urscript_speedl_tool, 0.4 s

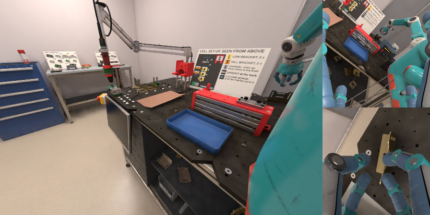R 665 146 570, 48 84 24, -74 54 -41, 25, tips 0 -19 123, 20 0 123, 0 19 123, -19 0 123. L -343 -59 -4, 70 -1 71, -1 -100 -1, 126, tips 0 73 123, 73 0 123, 0 -73 123, -73 0 123. Base. Head -46 28. Camera 1116, 0 46 89, 100 0 0

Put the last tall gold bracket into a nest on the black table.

speedl(in_tool([0.004, 0.051, 0.122, -0.20, -0.18, 0.17]), a=5) # right
rq_move(219) # right
set_thumb([0.000, 0.010, 0.001]) # right
set_index([-0.010, 0.000, -0.001]) # right
set_middle([0.000, -0.012, 0.000]) # right
set_ring([0.012, 0.000, 0.001]) # right
speedl(in_tool([0.000, 0.000, 0.000, 0.00, 0.00, 0.00]), a=5) # left
rq_move(0) # left
set_thumb([0.000, 0.000, 0.000]) # left
set_index([0.000, 0.000, 0.000]) # left
set_middle([0.000, 0.000, 0.000]) # left
set_ring([0.000, 0.000, 0.000]) # left
set_base([0.000, 0.000, 0.000])
set_head([0.00, 0.00])
